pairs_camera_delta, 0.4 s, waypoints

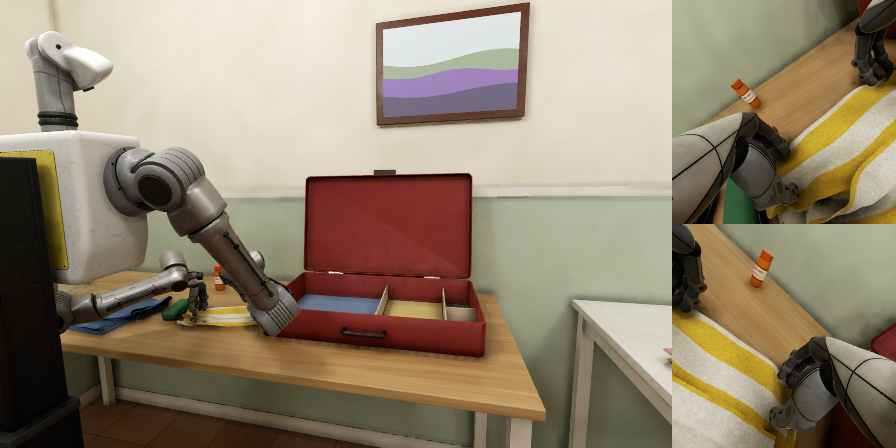R -295 311 1320, 1 99 16, -2 -16 99, 41, tips 14 23 134, 25 79 135, 7 79 135, -11 80 131. L -504 315 1318, 3 99 16, -8 16 -98, 41, tips 14 -23 134, 25 -79 136, 6 -80 136, -12 -80 131. Base. Camera 509, -2 -99 -14

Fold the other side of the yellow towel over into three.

R: position x=+1 y=+3 z=+1 rotation rx=-0.2 ry=+0.2 rz=-0.1 grip=-11 thumb thumb_x=+1 thumb_y=+5 thumb_z=+0 index index_x=+0 index_y=-6 index_z=+0 middle middle_x=+0 middle_y=-6 middle_z=+0 ring ring_x=+0 ring_y=-7 ring_z=+0 | L: position x=+0 y=+4 z=+0 rotation rx=-0.6 ry=+0.0 rz=+0.1 grip=-14 thumb thumb_x=+1 thumb_y=-6 thumb_z=+1 index index_x=+0 index_y=+9 index_z=+0 middle middle_x=+0 middle_y=+8 middle_z=-1 ring ring_x=+0 ring_y=+7 ring_z=+0 | base forward=+0 left=+0 turn_left=+0.0
